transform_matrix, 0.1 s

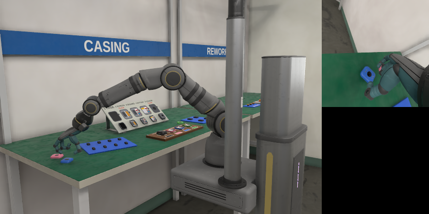R 500 400 26, 0 0 -100, 85 52 0, 30, tips 13 10 91, 13 69 92, 6 37 62. Base. Camera -432 948 364, 64 -76 -15, -77 -64 -2
matrix: -0.520 0.854 -0.003 0.500 0.854 0.520 -0.002 0.400 0.000 -0.003 -1.000 0.026; gripper: 0.030; thumb: 0.013 0.010 0.091; index: 0.013 0.069 0.092; middle: 0.006 0.037 0.062
base: 0.000 0.000 0.000

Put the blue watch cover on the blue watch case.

matrix: -0.520 0.854 -0.003 0.501 0.854 0.520 -0.002 0.400 -0.001 -0.004 -1.000 0.020; index: 0.012 0.068 0.092
